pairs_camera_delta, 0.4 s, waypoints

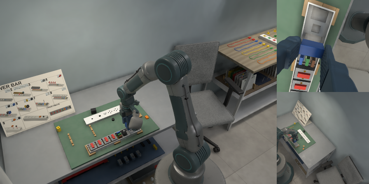R -52 198 1270, 4 82 57, 51 48 -71, 38. Base. Camera 1862, 1 -77 -64

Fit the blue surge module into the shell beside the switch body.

position x=+1 y=+20 z=+16 rotation rx=-0.1 ry=+0.4 rz=+0.2 grip=-10 | base forward=+0 left=+0 turn_left=+0.0
